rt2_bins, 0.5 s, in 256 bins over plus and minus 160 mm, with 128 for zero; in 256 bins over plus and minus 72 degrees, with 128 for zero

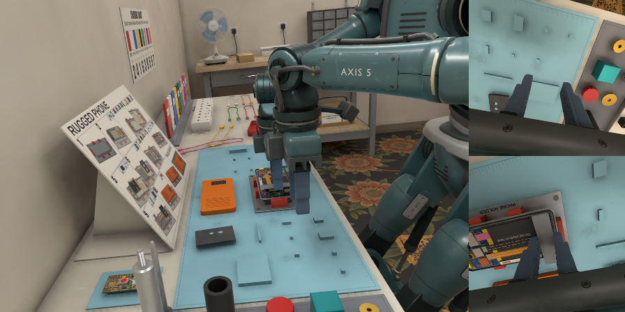R 410 66 56, 0 1 -100, 0 100 1, 21. L 401 284 124, 0 0 -100, 0 100 0, 40. Base. Camera 497 817 408, 0 -94 -35, -100 3 -9

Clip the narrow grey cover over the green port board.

0 128 128 121 128 128 128 212 128 128 128 128 128 128 162 128 128 128
